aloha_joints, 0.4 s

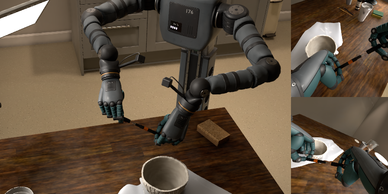R joints 85 24 -87 76 -109 41 -147, 594 27 168, 9 28 -96, 86 46 22, 0, tips 17 35 106, 19 55 108, 5 32 78, -10 43 55, -22 37 54. L joints 73 48 -77 88 78 -58 74, 535 124 112, -14 -61 -78, -88 -27 38, 0, tips 17 -37 105, 19 -56 107, 6 -44 66, -9 -40 59, -20 -39 83. Torso joints 673. Camera 1464 578 1012, -71 -38 -59, -50 87 4
[1.277, 0.834, -1.342, 1.542, 1.355, -1.011, 1.284, 0.00, 0.017, -0.037, 0.105, 0.019, -0.056, 0.107, 0.006, -0.044, 0.066, -0.009, -0.040, 0.059, -0.020, -0.039, 0.083, 1.482, 0.414, -1.513, 1.320, -1.906, 0.708, -2.563, 0.00, 0.017, 0.035, 0.106, 0.019, 0.055, 0.108, 0.005, 0.032, 0.078, -0.010, 0.043, 0.055, -0.022, 0.037, 0.054, 0.673]

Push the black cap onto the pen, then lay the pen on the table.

[1.275, 0.836, -1.343, 1.545, 1.353, -1.009, 1.285, 0.00, 0.020, -0.049, 0.097, 0.022, -0.043, 0.099, 0.006, -0.044, 0.066, -0.010, -0.040, 0.060, -0.020, -0.039, 0.083, 1.472, 0.393, -1.524, 1.335, -1.960, 0.705, -2.501, 0.00, 0.020, 0.051, 0.098, 0.022, 0.040, 0.098, 0.005, 0.033, 0.080, -0.010, 0.043, 0.055, -0.021, 0.037, 0.055, 0.673]
